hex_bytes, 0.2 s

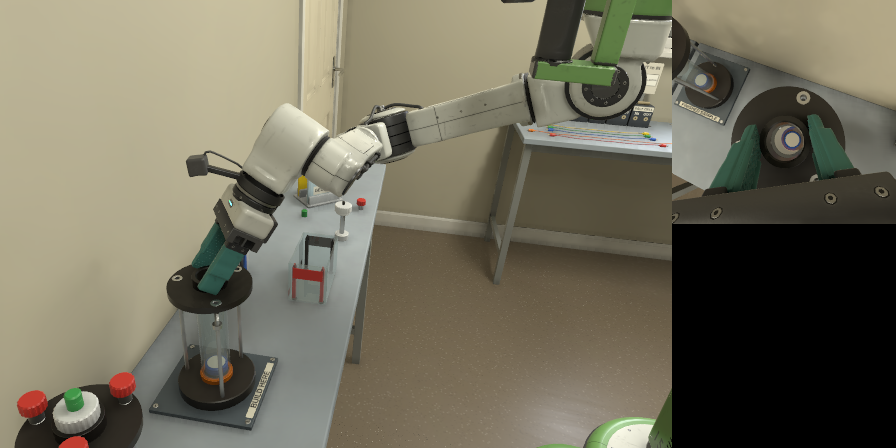R -161 401 602, -51 84 -20, -38 0 93, 49. Base. Camera 619, 2 46 89, 100 -5 0

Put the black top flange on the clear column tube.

7E38008208008008008FE800800800
